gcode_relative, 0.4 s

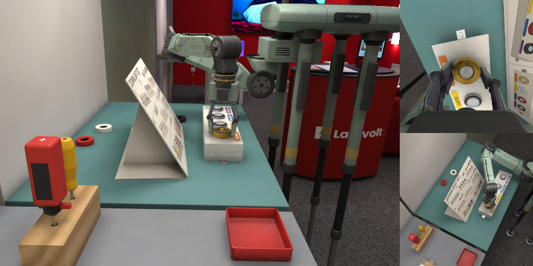R 397 351 82, 0 0 -100, 98 -19 0, 58. Base. Camera 479 1314 413, -1 -94 -34, -100 0 3

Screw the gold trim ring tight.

G91 G1 X0.1 Y0.1 Z-0.3 A0.0 B0.0 C-46.1 S50.5
